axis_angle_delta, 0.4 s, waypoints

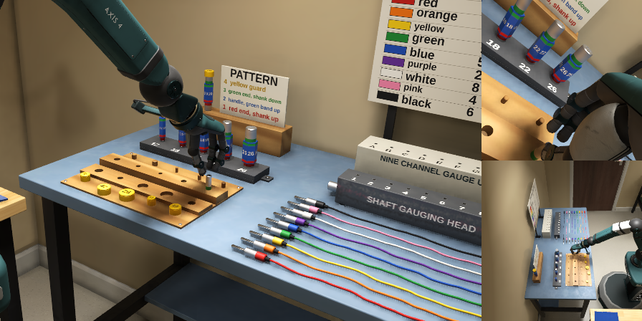R 604 -88 67, 9 -3 -100, 98 -17 9, 14, tips 15 33 124, 24 62 126, 7 61 125. Base. Camera -227 -685 505, 79 49 -38, 55 -84 5

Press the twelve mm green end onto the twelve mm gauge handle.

position: -0.2 -0.5 -2.6; rotation: 0.00 0.01 -1.00 0.5; gripper: 1.4; thumb: 0.0 0.0 0.0; index: 0.0 0.0 -0.1; middle: 0.0 0.0 0.0
